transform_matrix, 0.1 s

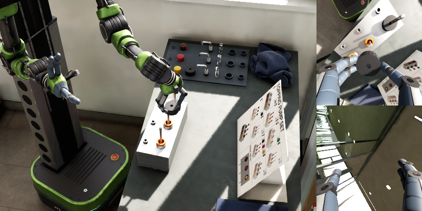R 492 -381 626, 68 -24 69, -65 24 72, 126, tips 0 -75 146, 12 74 147, -12 74 147. L 634 -2 258, 0 1 -100, 51 86 1, 46, tips 0 31 145, 12 -32 146, -12 -32 147. Base. Camera 1312 -1073 1551, -40 58 -71, 84 55 -3
right matrix: 0.339 -0.651 0.679 0.492 0.941 0.235 -0.244 -0.381 -0.001 0.721 0.693 0.626; gripper: 0.126; thumb: 0.000 -0.075 0.146; index: 0.012 0.074 0.147; middle: -0.012 0.074 0.147
left matrix: -0.862 0.507 0.003 0.634 0.507 0.862 0.008 -0.002 0.001 0.008 -1.000 0.258; gripper: 0.046; thumb: 0.000 0.031 0.145; index: 0.012 -0.032 0.146; middle: -0.012 -0.032 0.147
base: 0.000 0.000 0.000

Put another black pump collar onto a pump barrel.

right matrix: 0.340 -0.652 0.678 0.490 0.940 0.239 -0.242 -0.372 -0.004 0.719 0.695 0.629
left matrix: -0.862 0.507 0.005 0.632 0.507 0.862 0.001 0.004 -0.003 0.004 -1.000 0.260; gripper: 0.031; thumb: 0.000 0.014 0.140; index: 0.012 -0.017 0.143; middle: -0.012 -0.017 0.144
base: -0.001 0.003 0.000
